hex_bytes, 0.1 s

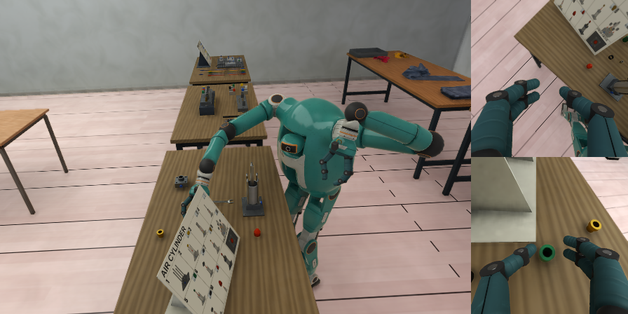R -217 881 985, -27 70 -66, -96 -19 20, 41, tips 0 -29 145, 12 29 146, -12 29 146. L 312 601 853, -31 91 -29, -67 2 74, 30, tips 0 24 146, 12 -23 147, -12 -23 147. Base. Camera 940, -2 51 86, 100 3 0

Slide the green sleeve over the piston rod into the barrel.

7DB7F2834800800800A1A800800800800800800800800800800800800800800800C30800800800800800800800800800800800800
